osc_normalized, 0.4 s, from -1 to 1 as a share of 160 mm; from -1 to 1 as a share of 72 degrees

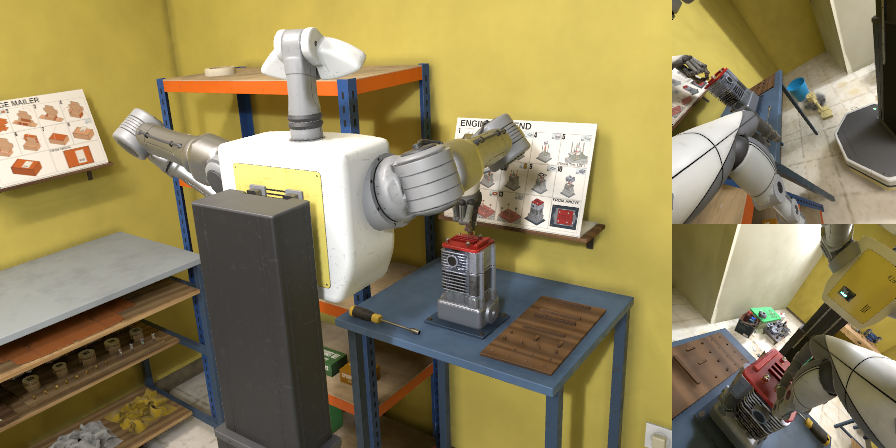R 618 -38 247, -8 -4 -100, -97 -22 9, 0, tips 18 43 122, 19 61 124, 7 49 68, -12 46 60. L 311 360 116, 0 0 -100, -30 95 0, 74, tips 9 10 133, 16 -112 134, 6 -47 81, -11 -43 72. Base. Camera -827 -788 817, 73 61 -31, 62 -78 -8

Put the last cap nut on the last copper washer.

[-0.011, 0.080, 0.021, 0.000, -0.001, 0.221, 1.00, 0.000, 0.000, 0.000, 0.000, 0.000, 0.000, 0.000, 0.000, 0.000, 0.000, 0.000, 0.000, 0.000, 0.000, 0.000, 0.000, 0.000, 0.000, -0.43, 0.000, 0.000, 0.000, 0.000, 0.000, 0.000, 0.000, 0.000, 0.000, 0.000, 0.000, 0.000, 0.000, 0.000, 0.000]
